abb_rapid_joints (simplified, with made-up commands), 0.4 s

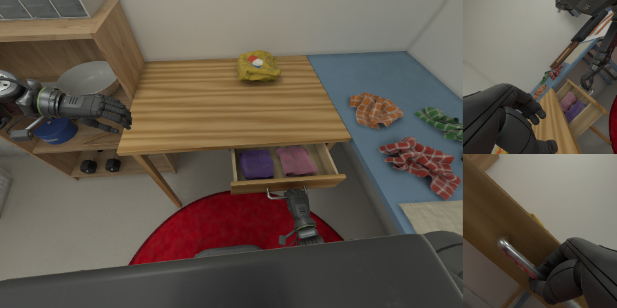R joints -43 0 6 112 158 -10 -154, 328 -234 691, 66 -1 -75, 75 -1 66, 0, tips 13 37 103, 17 43 106, 4 39 103, -10 40 100, -23 51 91. L joints 72 75 -74 99 -34 66 96, 450 246 983, 8 -43 -90, 5 90 -43, 31, tips 13 -18 104, 18 -61 105, 3 -61 105, -11 -61 102, -23 -63 91. Torso joints 671. Base. Head -6 57. Camera 119 -6 1332, 54 -5 -84, -10 -100 0
T_ROB_R: MoveAbsJ [-43.5,0.3,6.0,112.1,157.7,-10.3,-154.2], v10, fine, tool0;
T_ROB_R: g_MoveTo 0.0;
T_ROB_R: Set_thumb [13.1,36.8,102.8];
T_ROB_R: Set_index [17.3,42.5,105.5];
T_ROB_R: Set_middle [4.3,39.2,102.7];
T_ROB_R: Set_ring [-9.8,39.7,100.4];
T_ROB_R: Set_little [-22.9,51.3,91.0];
T_ROB_L: MoveAbsJ [71.6,74.8,-74.0,99.2,-34.4,66.3,95.5], v10, fine, tool0;
T_ROB_L: g_MoveTo 30.6;
T_ROB_L: Set_thumb [12.7,-17.8,104.4];
T_ROB_L: Set_index [17.6,-61.0,105.0];
T_ROB_L: Set_middle [3.2,-61.0,105.5];
T_ROB_L: Set_ring [-10.5,-61.2,102.2];
T_ROB_L: Set_little [-23.4,-62.7,91.5];
Set_torso [671.0];
Set_base [0.0,0.0,0.0];
Set_head [-5.7,57.3];

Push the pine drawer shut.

T_ROB_R: MoveAbsJ [-40.9,1.3,5.4,111.5,157.2,-8.1,-153.4], v40, fine, tool0;
T_ROB_R: Set_thumb [16.4,59.9,90.7];
T_ROB_R: Set_index [16.2,25.9,97.0];
T_ROB_R: Set_middle [4.2,36.9,101.1];
T_ROB_R: Set_ring [-9.8,38.8,100.4];
T_ROB_R: Set_little [-22.9,51.1,90.9];
T_ROB_L: MoveAbsJ [71.5,74.7,-74.0,99.1,-34.4,66.3,95.5], v10, fine, tool0;
T_ROB_L: g_MoveTo 30.4;
T_ROB_L: Set_thumb [12.6,-18.0,104.4];
T_ROB_L: Set_index [17.7,-60.9,105.0];
T_ROB_L: Set_middle [3.2,-60.9,105.5];
T_ROB_L: Set_ring [-10.5,-60.7,102.2];
Set_base [-0.1,0.0,0.0];
Set_head [-5.7,57.2];
